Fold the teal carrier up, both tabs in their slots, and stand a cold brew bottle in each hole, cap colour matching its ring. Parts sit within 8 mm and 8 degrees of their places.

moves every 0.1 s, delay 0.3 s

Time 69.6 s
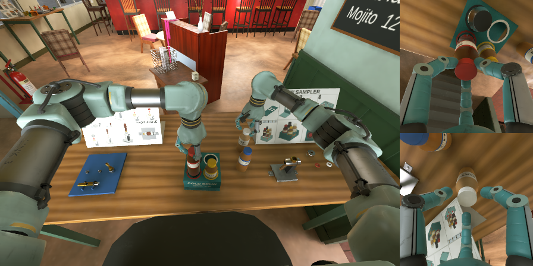C547 R557630379499600499472501596052t500466647i530517647m470517646e592574318 L492616335500600500558500581029t500522646i520488646m482488646e424551319

R499499498t500505500i496498500m504498500 L499530498
Rt500505500i496498500m504498500 L499533498
Rt500505500i496498500m504498500 L499531499
Rt500505500i496498500m504498500 L499525499
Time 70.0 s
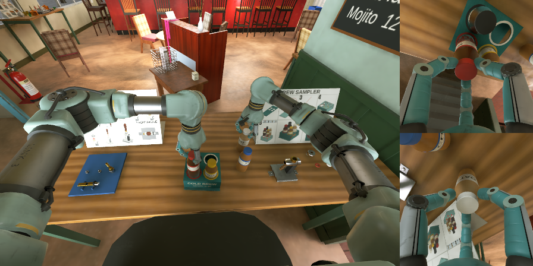C547 R557634379499600499472500596040t500473647i525514647m475514646e591576317 L492622335500600501558500581029t500522646i520488646m482488646e424556319

Rt500505500i500500499m504498500 L499517499
Rt500507497i490494496m509495496 L499510498
Rt500515493i480489490m519489490
Rt500517491i477487487m522487487
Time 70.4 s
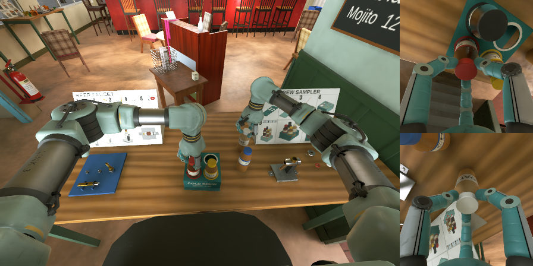C547 R557634379499600499472500596033t500477647i522513647m478513647e591576317 L492632335500600501558500581029t500522646i520488646m482488646e424564319

Ri478488488
Rm521488488
Rt500515492
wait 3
R498496498 Li470516481
hold
